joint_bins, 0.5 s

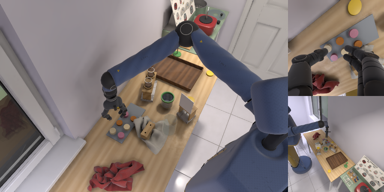R joints 106 -4 -117 85 -63 18 -81, 745 212 136, -1 0 -100, -17 -99 1, 48, tips 0 -36 177, 15 35 178, -15 35 178. Torso joints 787. Base. Camera 27 481 1294, 51 -34 -79, -56 -83 0

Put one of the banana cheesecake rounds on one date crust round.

114 113 123 117 135 120 124 82 128 128 128 128 128 128 128 128 128 128 128 128 128
